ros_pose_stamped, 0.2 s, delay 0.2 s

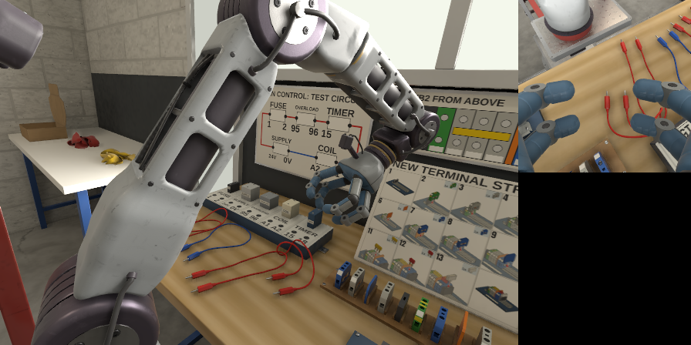R 703 -89 1007, -63 38 -68, 52 86 0, 50, tips 18 -33 133, 18 32 132, -18 32 132, -18 -32 132. Base. Camera 247 -312 1246, 72 62 -32, 66 -75 5
pose: {position: {x: 0.7034, y: -0.0895, z: 1.0067}, orientation: {x: -0.246, y: -0.882, z: -0.109, w: 0.387}}
gripper: {position: 0.0497}
thumb: {thumb_x: 0.0184, thumb_y: -0.0332, thumb_z: 0.1325}
index: {index_x: 0.0184, index_y: 0.0325, index_z: 0.1319}
middle: {middle_x: -0.0184, middle_y: 0.0325, middle_z: 0.1319}
ring: {ring_x: -0.0184, ring_y: -0.0325, ring_z: 0.1319}
base: {forward: 0.0000, left: 0.0000, turn_left: 0.000}

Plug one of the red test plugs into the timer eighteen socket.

pose: {position: {x: 0.7030, y: -0.0895, z: 0.9674}, orientation: {x: -0.245, y: -0.882, z: -0.109, w: 0.387}}
gripper: {position: 0.0501}
thumb: {thumb_x: 0.0184, thumb_y: -0.0332, thumb_z: 0.1328}
index: {index_x: 0.0184, index_y: 0.0328, index_z: 0.1317}
middle: {middle_x: -0.0184, middle_y: 0.0328, middle_z: 0.1317}
ring: {ring_x: -0.0184, ring_y: -0.0328, ring_z: 0.1317}
